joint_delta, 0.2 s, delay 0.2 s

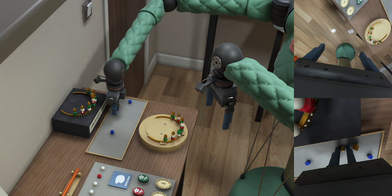R joints 81 45 -96 93 -98 77 -100, 831 -252 821, 0 0 -100, -51 -86 0, 21. L joints 99 55 -85 126 -79 97 -108, 608 206 1121, 0 0 -100, 0 -100 0, 110. Torso joints 663. Base. Camera 1145 1067 1948, -26 -74 -62, -95 31 3

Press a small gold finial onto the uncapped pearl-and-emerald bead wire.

R500500500499501501499479 B500500500
